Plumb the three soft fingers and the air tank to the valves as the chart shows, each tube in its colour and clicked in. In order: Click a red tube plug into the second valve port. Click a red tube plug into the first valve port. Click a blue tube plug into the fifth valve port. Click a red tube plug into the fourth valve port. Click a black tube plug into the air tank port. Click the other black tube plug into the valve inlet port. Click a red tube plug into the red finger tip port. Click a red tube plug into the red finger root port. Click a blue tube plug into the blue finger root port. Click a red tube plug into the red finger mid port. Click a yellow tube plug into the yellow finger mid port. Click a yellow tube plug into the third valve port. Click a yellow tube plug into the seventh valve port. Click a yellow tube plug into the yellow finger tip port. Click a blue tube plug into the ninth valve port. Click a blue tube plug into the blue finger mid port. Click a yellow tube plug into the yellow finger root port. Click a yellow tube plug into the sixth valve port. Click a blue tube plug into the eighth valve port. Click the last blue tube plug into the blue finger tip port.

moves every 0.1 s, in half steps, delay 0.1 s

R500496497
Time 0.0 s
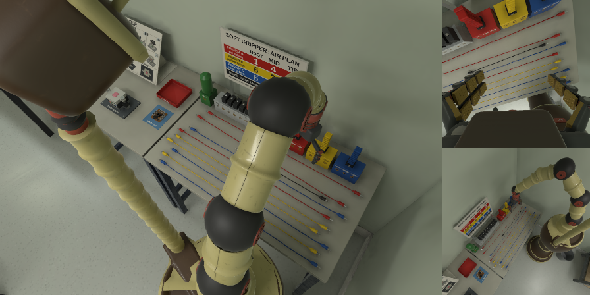C558 R556754396500600500558500418132e518609332

B499502500
B497507500
B495515500
B492522499
B489529499
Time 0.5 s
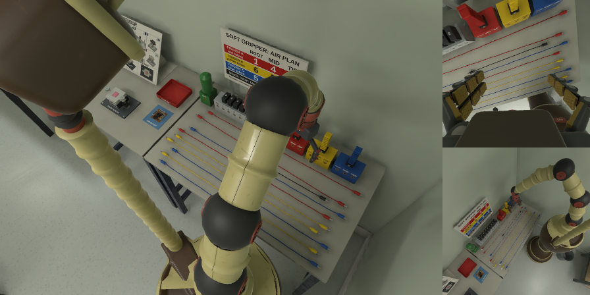C558 R552753399500600500558500418132e513609335

B487535499
B485540499
B484544499
B483547500
B483548500
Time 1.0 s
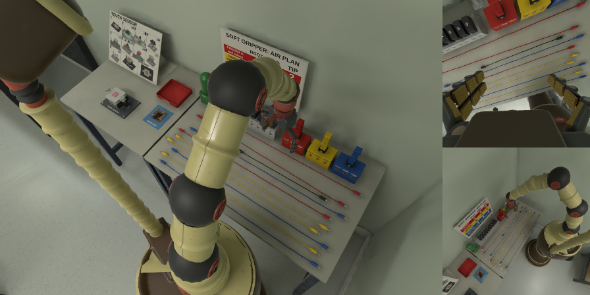C558 R536753410500600500557500418132e499609345

B482548499
B483546499
B484544499
B485540499
B487535499
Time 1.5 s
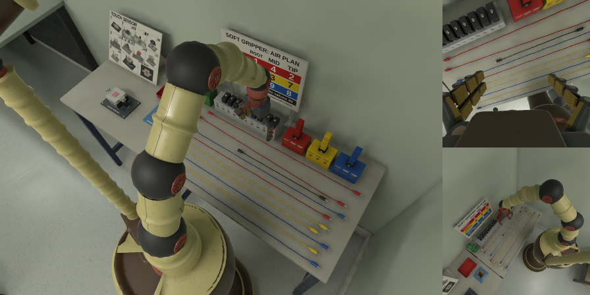C558 R514753425500600500557500418132e475609361

B489529500
B492523500
B494515500
B497507500
hold
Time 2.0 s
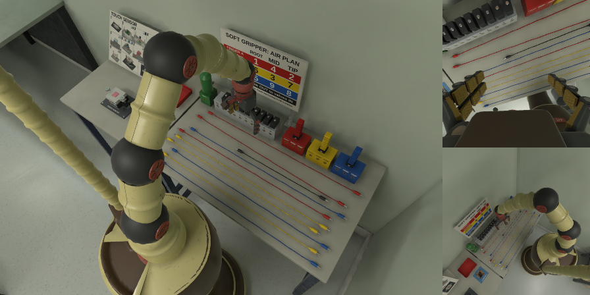C558 R505754431500600499557500418132e467609367

hold
hold
hold
R491502505500494500460
R487510513500484500460
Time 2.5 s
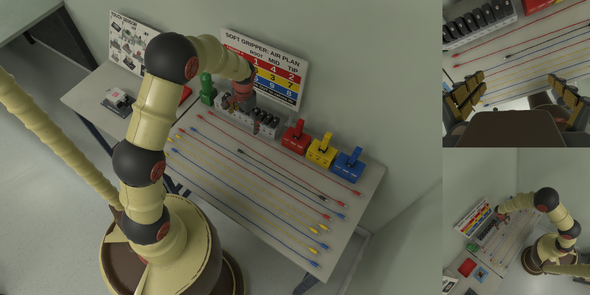C558 R505754431500600500557500418132e466609368

R478522528500470500460
R468534544500456500500
R459544559501442498500
R451552568503432500460
R447556573503428500460
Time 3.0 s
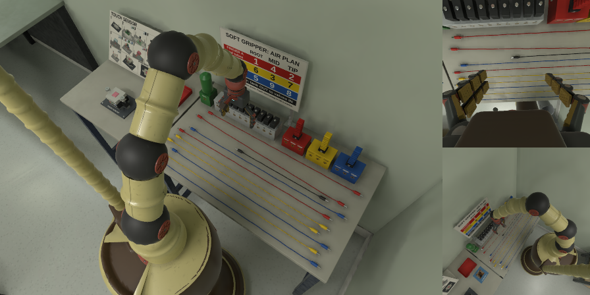C558 R498762443500600499583499444120e465615376

R447556573502428501460
R447556573502428501460
R450554573503428500460
R447554573503426500460
R447554573503426500460
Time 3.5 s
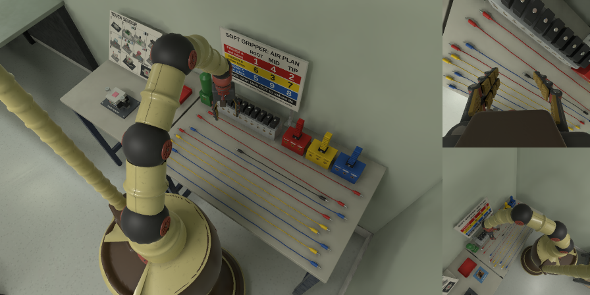C558 R483779465501600499599500513070e460633396

R447556573502428501460
R449558574503428502466
R448560576504432501500
R449562574504438501500
R453564572503452500500
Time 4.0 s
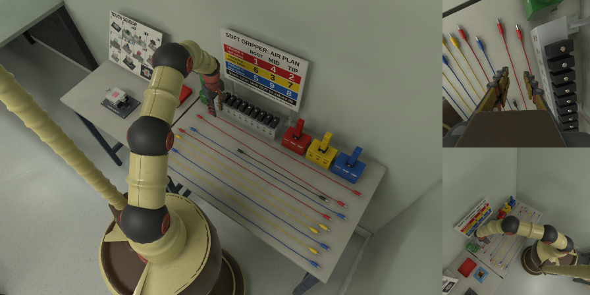C558 R472794483500600499577500564029e455648408

R459566565503468500500
R468560554503482500500
R475550541
R485530529504498501500
R490516515
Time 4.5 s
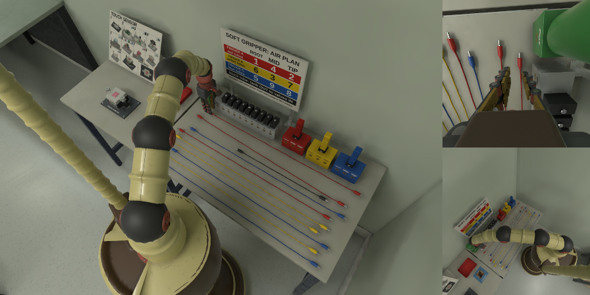C558 R463810498500600499561501579027e450670418

R496504505
hold
hold
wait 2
R500496497
R498494496
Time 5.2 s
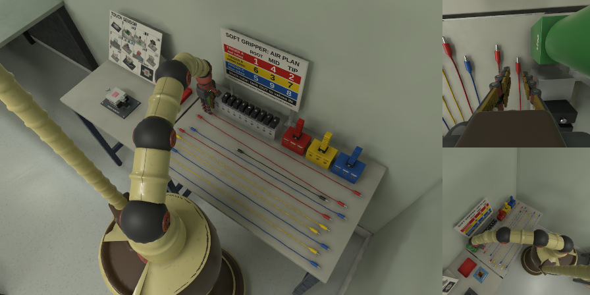C558 R462812500500600500561500579027e449673419

R498492496
hold
hold
hold
R502510497500500500494
R507524498500498500500
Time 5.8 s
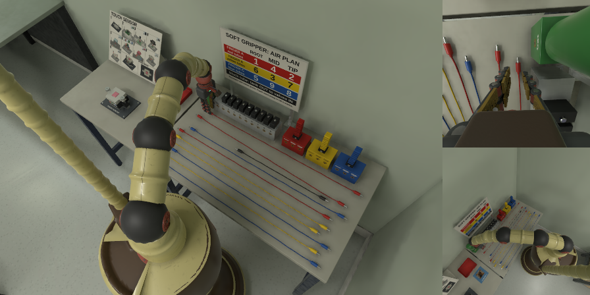C558 R462811499500600500561500579027e449673419

R508538496
R507540498500498500500
R504532498
R502520497
R500506497
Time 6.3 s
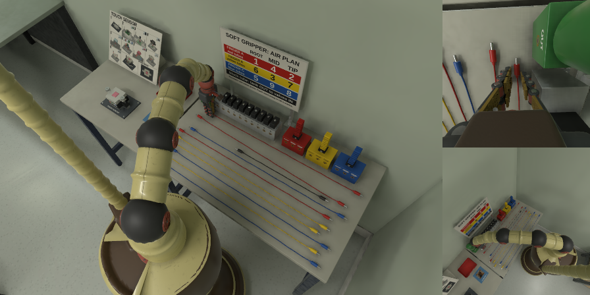C558 R464821500500600499560501580021e450681421

hold
hold
R500494497500500500479
R500496497
hold
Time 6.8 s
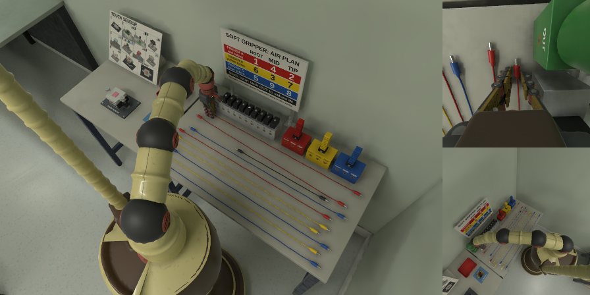C558 R464822500500600500560500580021e450682421

hold
hold
hold
hold
hold
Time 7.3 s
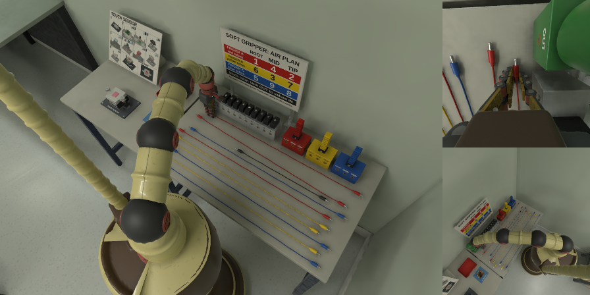C558 R464822500500600500560500580013e450682421

hold
hold
R500482497
R500466497500502500500
R498444493500510500500
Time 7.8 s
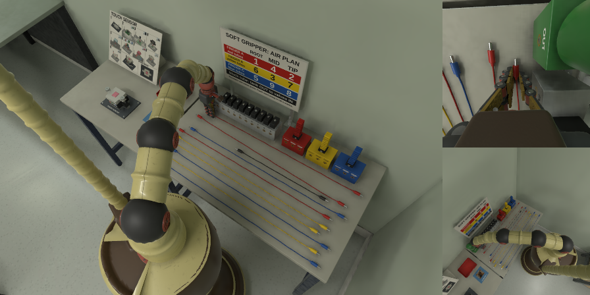C558 R464822500500600500560500580012e450682421

R496434486500524500500
R492440478500546500500
R488456470498566499500
R486466466497578500500
R486464466500582500500
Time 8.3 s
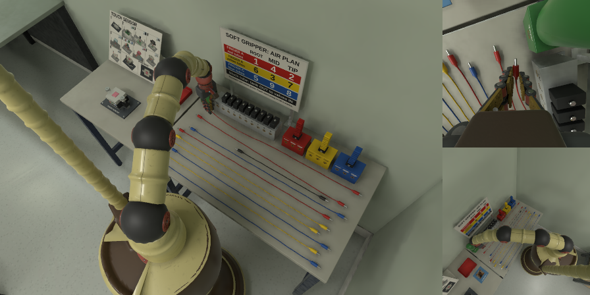C558 R462809496500600500582500558012e449668418

R490466461500584500500
R495470458500584500500
R510478455499582502500
R527490447499578502500
R539502447500568500500
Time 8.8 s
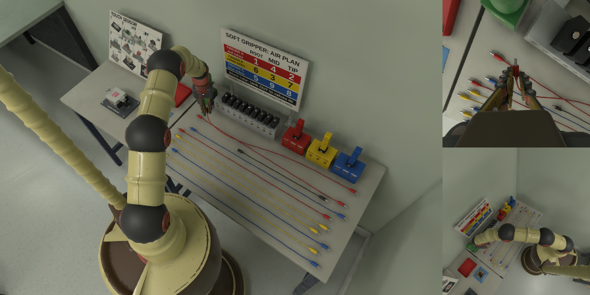C558 R461802487500600500599500488012e449657413

R545510449498558499500
R547518466498544499500
R547524486500532500500
R539532508500518500500
R533532523500510500500
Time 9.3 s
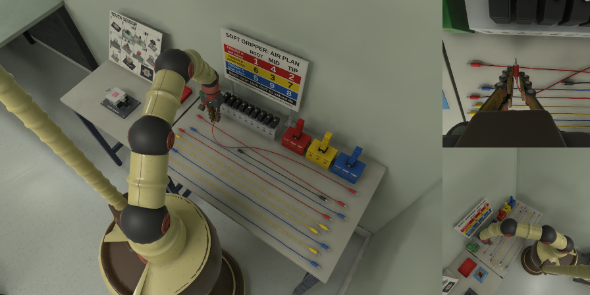C558 R472806477500600499583500444012e456656410

R523522523
R513512516
hold
hold
R500496497
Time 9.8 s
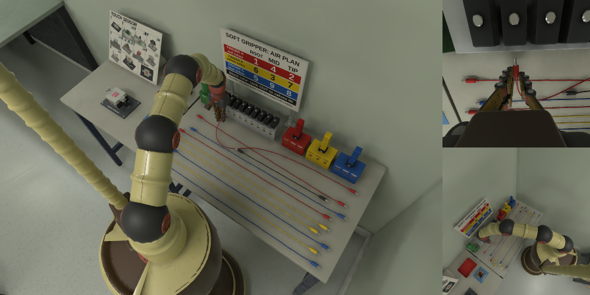C558 R477812482500600499580499440012e459664413

hold
R503498500
R508496509
R515494517
R515494517
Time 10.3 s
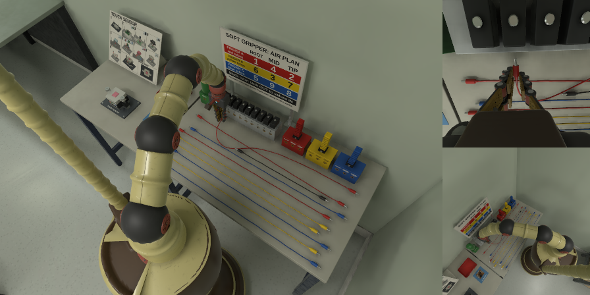C558 R478812483500600499580500440012e459665413

R511496511503500500500
R508496509
R508494509
R512494514
R515494517
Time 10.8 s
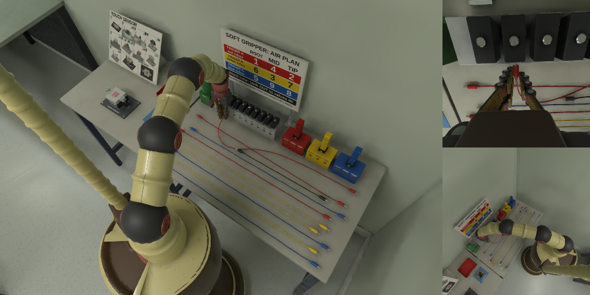C558 R481812487500600500580500440012e461667414

R515494517
R515492517
R513492516
hold
R505494507
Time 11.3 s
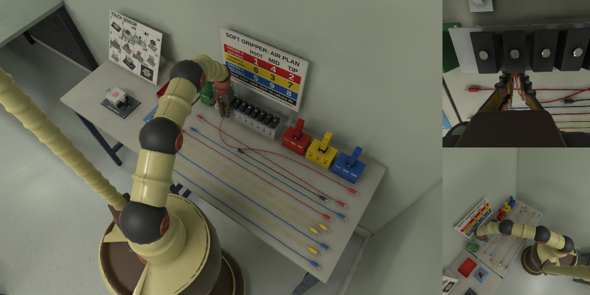C558 R483812489499600498581500441012e462671415

R500496500
hold
hold
R498496496500500500500
hold
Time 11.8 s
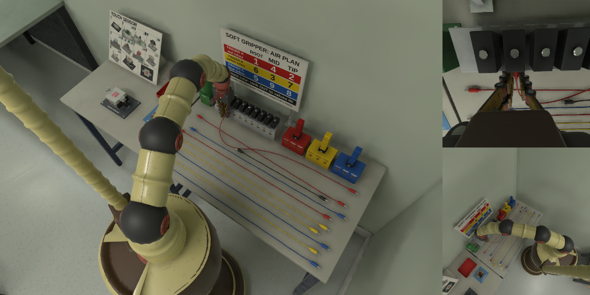C558 R483812489500600499580500441012e462670415

hold
hold
hold
R498494496
hold
hold
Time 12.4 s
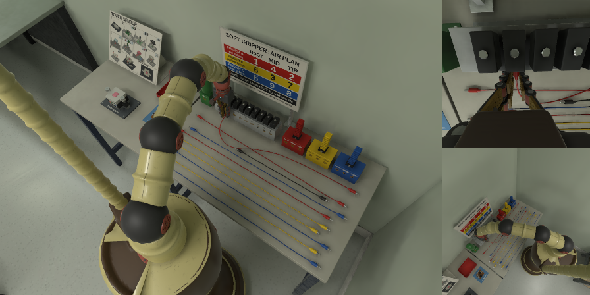C558 R483812489500600499580500441012e461669415

R498494496500500500515
hold
hold
hold
hold
R500496497
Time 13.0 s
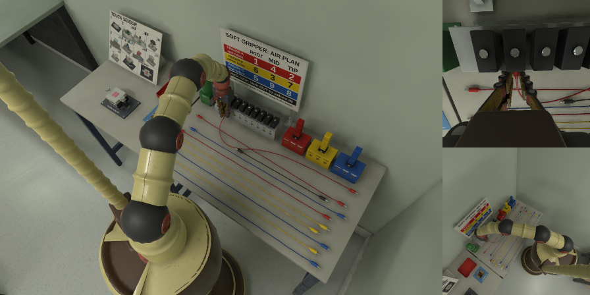C558 R482812489500600499580500441018e461669415

hold
hold
hold
R500486497
R498472496501502498500
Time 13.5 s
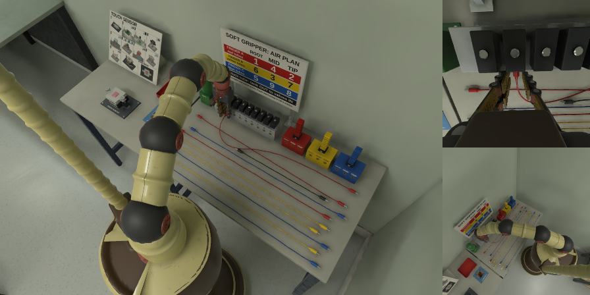C558 R483812489499600499580500441027e461669415

R483458492501498498500
R461452485500492500500
R441458484500476500500
R430474488500458500500
R434490496500438500500
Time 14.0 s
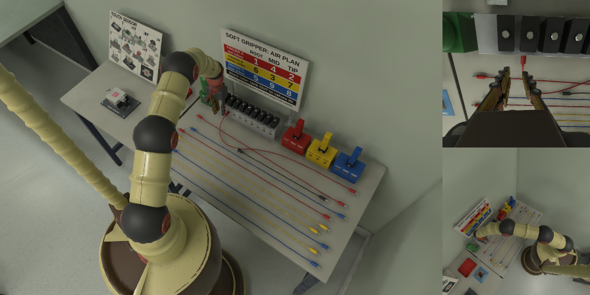C558 R474803487500600500586500450027e457660413

R449498506500422500500
R466498514500412500500
R473498515500408500500
R475498516500410500500
R474500513500412500500
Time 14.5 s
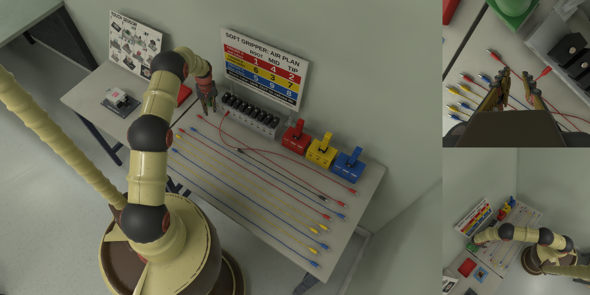C558 R463803490501600500598499520027e450660414

R469506514502422501500
R459514513502436501500
R454524510500454500500
R455528505500470500500
R462522503502482501500
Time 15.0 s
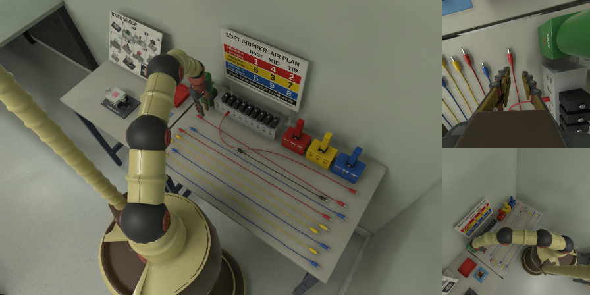C558 R454807494500600500571500570027e445665416

R474516500502490501500
R487506500
hold
R498496496
hold
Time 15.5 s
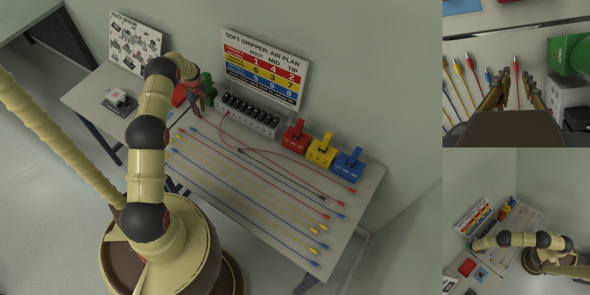C558 R449811495500600500567500575027e442668418

hold
hold
R500510497500496500500
R501526496501494498500
R501542496500494497500
R498542496
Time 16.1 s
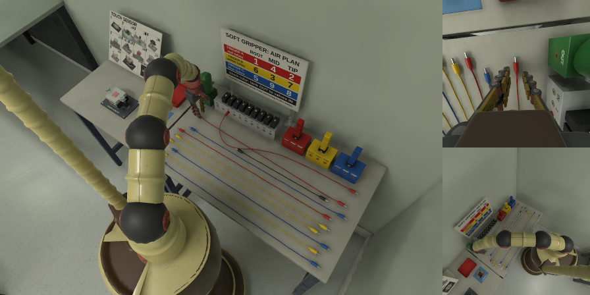C558 R449814495500600500565500576027e442671418

R498534496500498500500
R501522496
R501508496
hold
R500496497
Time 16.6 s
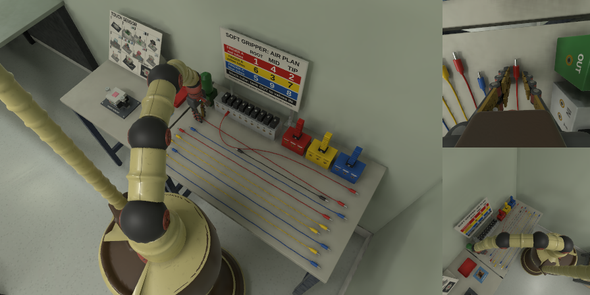C558 R449822495500600500564500577027e442677420

R500496497500500500473
R500496497
hold
hold
hold
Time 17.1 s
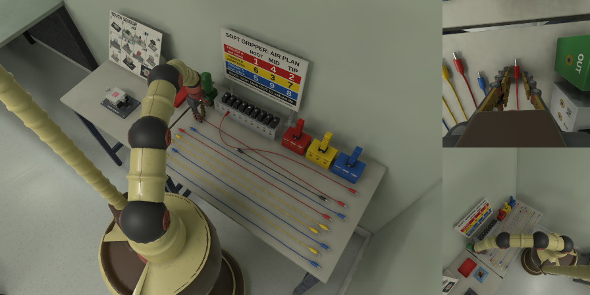C558 R449822495500600500564500577026e442677420

hold
hold
hold
hold
hold
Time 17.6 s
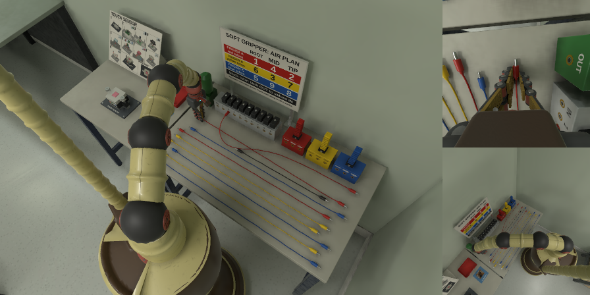C558 R449822495500600500564500577012e442677420

hold
hold
R500482497
R500466497
R500446497500508500500
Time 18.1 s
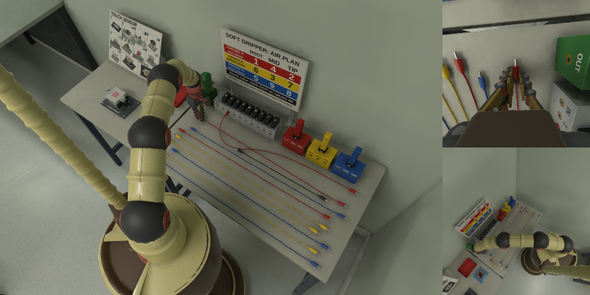C558 R449821495500600500564500577012e442677420

R501436493500522500500
R502440494500546500500
R505454491500566500500
R506464492500578500500
R506464492500582500500
